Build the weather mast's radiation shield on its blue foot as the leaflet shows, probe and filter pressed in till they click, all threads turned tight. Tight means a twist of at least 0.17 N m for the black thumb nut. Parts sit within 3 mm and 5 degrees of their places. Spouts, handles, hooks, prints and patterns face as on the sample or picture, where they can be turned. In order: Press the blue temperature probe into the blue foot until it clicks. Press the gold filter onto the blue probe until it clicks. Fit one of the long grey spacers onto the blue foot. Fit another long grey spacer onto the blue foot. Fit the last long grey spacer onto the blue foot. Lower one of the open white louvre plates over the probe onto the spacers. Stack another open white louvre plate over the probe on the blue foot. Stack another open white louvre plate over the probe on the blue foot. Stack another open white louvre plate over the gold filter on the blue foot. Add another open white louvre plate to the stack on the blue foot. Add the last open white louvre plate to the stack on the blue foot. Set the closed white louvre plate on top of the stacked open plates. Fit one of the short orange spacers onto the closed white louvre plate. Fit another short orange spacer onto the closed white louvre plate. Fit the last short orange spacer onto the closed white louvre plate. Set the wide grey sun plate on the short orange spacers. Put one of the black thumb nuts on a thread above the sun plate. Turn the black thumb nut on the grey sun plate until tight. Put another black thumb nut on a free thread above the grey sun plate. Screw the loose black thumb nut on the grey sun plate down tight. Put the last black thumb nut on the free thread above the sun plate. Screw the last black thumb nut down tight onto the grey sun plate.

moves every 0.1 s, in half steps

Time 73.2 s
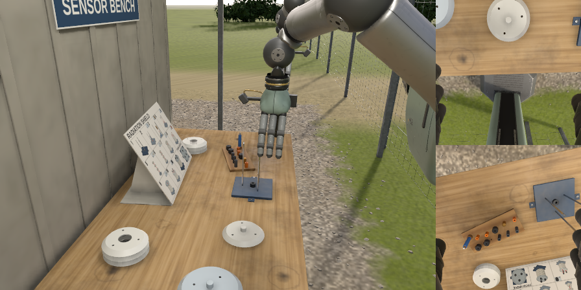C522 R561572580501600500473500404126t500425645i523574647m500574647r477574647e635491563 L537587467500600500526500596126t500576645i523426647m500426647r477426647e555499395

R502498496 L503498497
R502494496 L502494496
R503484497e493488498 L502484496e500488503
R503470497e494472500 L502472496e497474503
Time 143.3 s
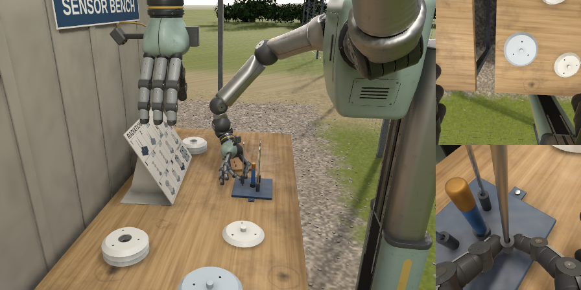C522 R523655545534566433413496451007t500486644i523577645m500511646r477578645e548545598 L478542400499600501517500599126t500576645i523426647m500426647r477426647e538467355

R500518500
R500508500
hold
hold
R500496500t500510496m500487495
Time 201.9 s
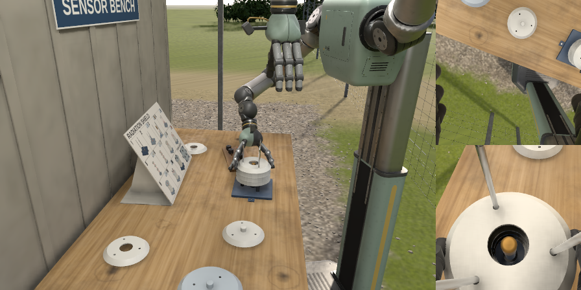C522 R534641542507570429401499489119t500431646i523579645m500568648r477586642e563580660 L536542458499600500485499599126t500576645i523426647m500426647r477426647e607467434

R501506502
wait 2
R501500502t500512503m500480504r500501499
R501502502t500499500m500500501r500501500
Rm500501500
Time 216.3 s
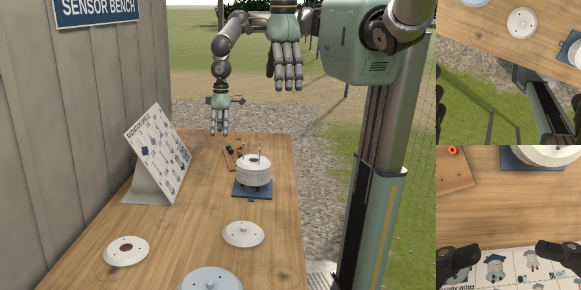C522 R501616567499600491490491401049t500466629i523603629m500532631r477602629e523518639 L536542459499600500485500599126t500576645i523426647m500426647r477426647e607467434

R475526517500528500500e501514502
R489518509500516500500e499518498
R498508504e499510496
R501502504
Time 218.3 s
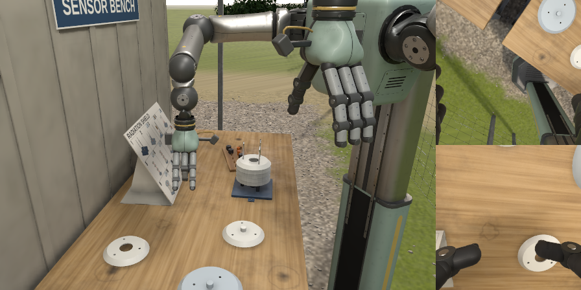C522 R476620472500600491505491401049t500466629i523603629m500532631r477602629e484520552 L540542374499600500461499592126t500576645i523426647m500426647r477426647e615467372

R504498507 B527537525
B521528520
B515520514
B508511508
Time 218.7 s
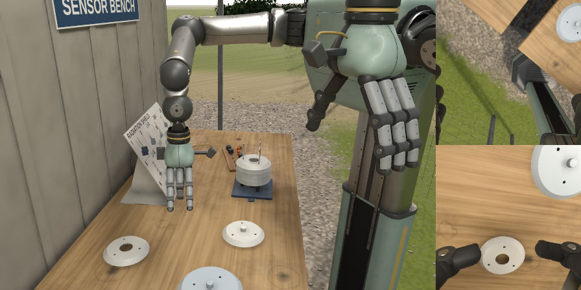C522 R475619451500600491510491401049t500466629i523603629m500532631r477602629e477520529 L545542357499600501456499590126t500576645i523426647m500426647r477426647e619466356

hold
hold
hold
hold
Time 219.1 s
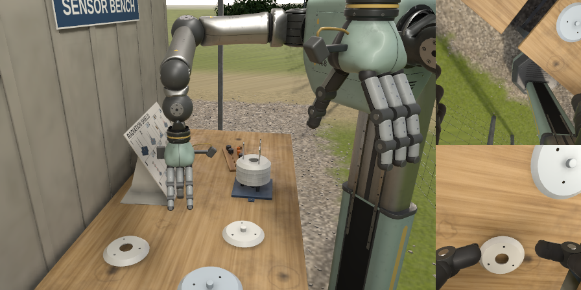C522 R475619452500600490510490401049t500466629i523603629m500532631r477602629e477521527 L545541359499600500456500590126t500576645i523426647m500426647r477426647e620466355

hold
hold
hold
hold
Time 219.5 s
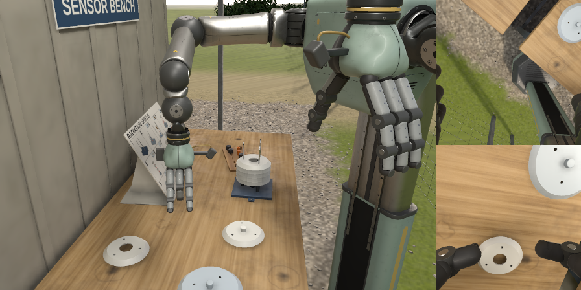C522 R475620450501600491511491401049t500466629i523603629m500532631r477602629e477521526 L545542357499600500456499590126t500576645i523426647m500426647r477426647e619467355

hold
hold
R490510504500504500500
R477524504500510500500
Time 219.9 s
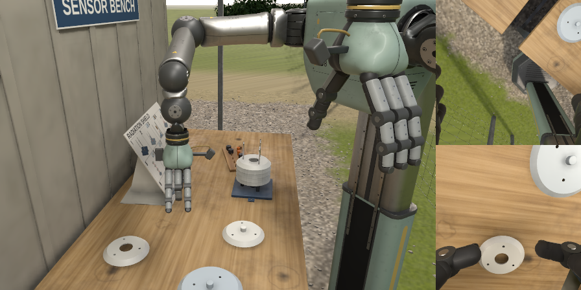C522 R474621451500600491508491401049t500466629i523603629m500532631r477602629e477521526 L545542358499600500456500590126t500576645i523426647m500426647r477426647e619467355

R457544509500524500500
R438562514500538500500
R424572519499548498500
R419572520497554500500
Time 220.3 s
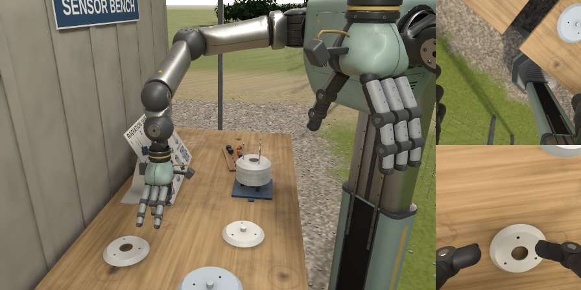C522 R459635454499600491478491403049t500466629i523603629m500532631r477602629e478529525 L545542357499600500456499590126t500576645i523426647m500426647r477426647e619467355

R419570520498556501500
R421568519498554501500
R434564516498546501500
R453556510500534503500
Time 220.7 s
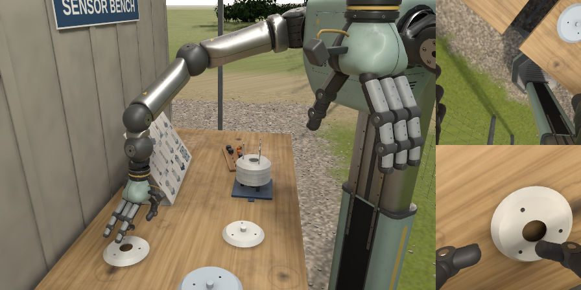C522 R444650457495600492445491417049t500466629i523603629m500532631r477602629e481540520 L545542357499600500456500590126t500576645i523426647m500426647r477426647e620467355

R474542504500520503500
R490526504498510501500
R500512503
hold
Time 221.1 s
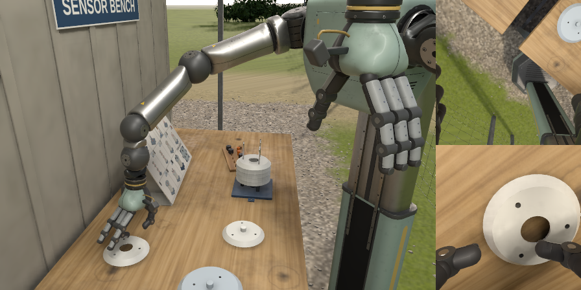C522 R441655457494600492439490421049t500466629i523603629m500532631r477602629e483545516 L545542357499600500456500590126t500576645i523426647m500426647r477426647e620467355

hold
hold
R498510507
R495524510501498502500
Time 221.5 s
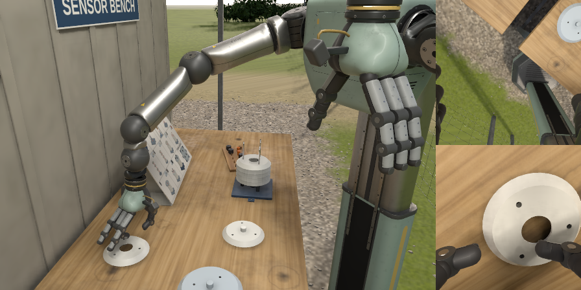C522 R440657458494600492439490421049t500466629i523603629m500532631r477602629e483546515 L545542357499600500456499590126t500576645i523426647m500426647r477426647e620467355

R498536510
R500538506
R501532504500500500500
R503520503
